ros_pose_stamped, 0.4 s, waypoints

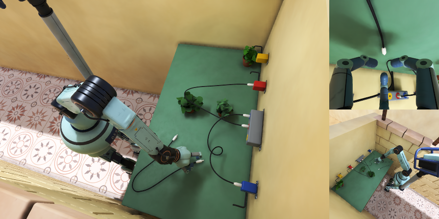R 570 -50 67, 50 23 -84, 1 96 27, 33, tips 0 -24 132, 21 12 132, -21 12 132. Base. Camera 636 -284 1043, -26 42 -87, 95 28 -15
pose: {position: {x: 0.5701, y: -0.0496, z: 0.0670}, orientation: {x: 0.039, y: 0.958, z: 0.130, w: 0.254}}
gripper: {position: 0.0327}
thumb: {thumb_x: 0.0000, thumb_y: -0.0242, thumb_z: 0.1323}
index: {index_x: 0.0210, index_y: 0.0123, index_z: 0.1325}
middle: {middle_x: -0.0213, middle_y: 0.0122, middle_z: 0.1323}
base: {forward: 0.0000, left: 0.0000, turn_left: 0.000}

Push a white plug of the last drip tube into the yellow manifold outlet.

pose: {position: {x: 0.5766, y: -0.0435, z: 0.0610}, orientation: {x: 0.021, y: 0.957, z: 0.141, w: 0.252}}
gripper: {position: 0.0329}
thumb: {thumb_x: 0.0000, thumb_y: -0.0248, thumb_z: 0.1322}
index: {index_x: 0.0206, index_y: 0.0126, index_z: 0.1326}
middle: {middle_x: -0.0215, middle_y: 0.0124, middle_z: 0.1324}
base: {forward: -0.0001, left: 0.0004, turn_left: 0.000}
